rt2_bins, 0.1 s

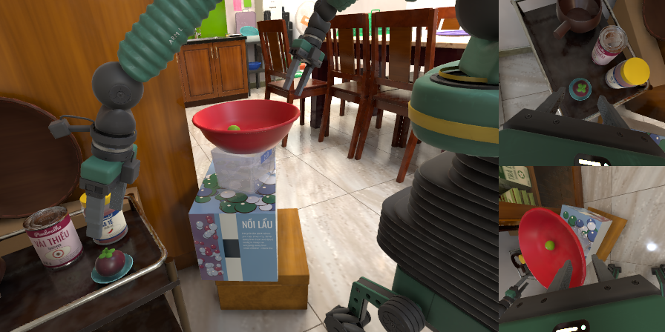R 624 83 714, 1 50 -87, -1 -87 -50, 45. L 421 717 603, 21 29 -93, 82 -57 0, 74. Base. Camera -120 704 920, 77 -45 -45, -53 -84 -7

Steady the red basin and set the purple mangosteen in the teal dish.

0 128 126 131 128 128 128 150 128 128 128 128 128 128 83 128 128 128
